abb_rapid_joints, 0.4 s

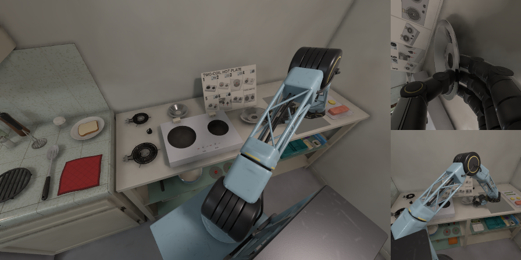R joints 70 55 -16 87 66 71 37, 379 -673 69, 70 24 -67, -63 -24 -74, 0, tips 0 -11 175, 30 9 177, 0 10 178, -30 7 177. Torso joints 554. Camera 4 160 841, 54 -36 -76, -55 -83 0
MoveAbsJ [70.1,55.4,-15.5,87.3,65.6,71.1,37.4], vmax, fine, tool0;
g_MoveTo 0.0;
Set_thumb [0.0,-10.7,175.1];
Set_index [30.3,8.7,177.4];
Set_middle [0.0,10.2,178.2];
Set_ring [-30.3,6.6,177.3];
Set_torso [553.6];

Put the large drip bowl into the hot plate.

MoveAbsJ [69.5,50.1,-16.3,87.8,63.3,73.8,41.8], vmax, fine, tool0;
Set_thumb [0.0,10.6,163.8];
Set_index [30.3,-1.2,172.9];
Set_middle [0.0,-4.6,171.5];
Set_ring [-30.3,-3.6,172.8];
